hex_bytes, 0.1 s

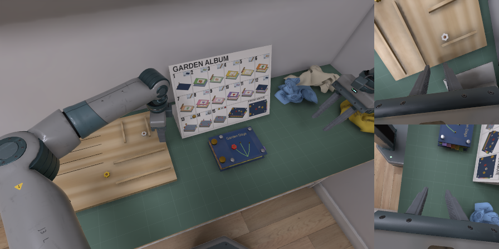R 498 583 426, -24 97 -8, -32 0 95, 50. L -87 651 409, 1 100 0, -7 0 100, 38. Base. Camera 1522, 1 82 57, 100 -1 0

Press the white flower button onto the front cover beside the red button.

8008008008008008009C58B987D826806809761B47800800800
